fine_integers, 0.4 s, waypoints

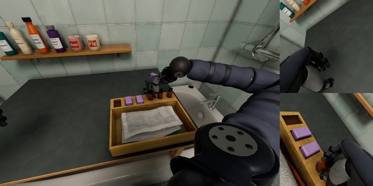R 403 -360 100, 1 1 -100, 100 4 1, 21, tips 15 28 124, 24 63 126, 7 63 125, -10 43 56, -22 41 51. L 501 163 192, 0 1 -100, -97 23 1, 26, tips 14 -26 124, 21 -68 125, 4 -68 125, -13 -68 122, -28 -70 109. Base. Head -39 40. Camera 116 -54 466, 59 -48 -64, -63 -78 0
40279,-36036,10027,21770,22611,250,2059,1526,2764,12407,2367,6346,12560,651,6299,12511,-1009,4257,5571,-2186,4147,5099,50141,16318,19217,-19453,24640,128,2632,1445,-2646,12441,2131,-6782,12507,366,-6774,12515,-1280,-6814,12169,-2757,-7006,10929,0,0,0,-6808,7006

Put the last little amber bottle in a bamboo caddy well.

40281,-36043,10009,21771,22611,244,2742,1502,2382,12445,2406,6757,12578,666,6703,12534,-1021,4282,5533,-2116,4048,5178,50118,16381,19233,-19451,24640,128,2660,1471,-2694,12443,2126,-6704,12504,372,-6698,12509,-1275,-6738,12163,-2749,-6952,10931,6,0,5,-6758,7006
